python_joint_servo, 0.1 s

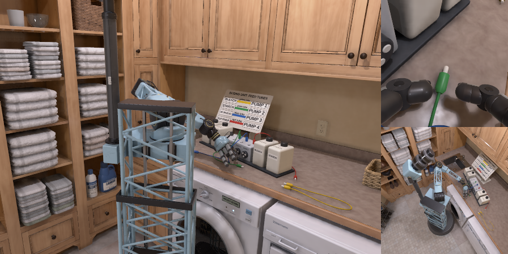R joints -36 82 -60 120 40 23 151, 497 -331 1007, -26 -73 -63, -97 20 16, 26, tips 0 -26 158, 30 125 157, 0 23 160, -30 125 157. Torso joints 728. Base. Camera -1172 -322 1669, 95 16 -27, 18 -98 2
arm.servo_j([-0.631, 1.438, -1.055, 2.092, 0.702, 0.404, 2.628])
arm.gripper.move(0.026)
arm.move_thumb(0.000, -0.026, 0.158)
arm.move_index(0.030, 0.125, 0.157)
arm.move_middle(0.000, 0.023, 0.160)
arm.move_ring(-0.030, 0.125, 0.157)
torso.move(0.728)
base.move(0.000, 0.000, 0.000)

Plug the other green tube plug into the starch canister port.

arm.servo_j([-0.595, 1.443, -1.037, 2.090, 0.712, 0.369, 2.613])
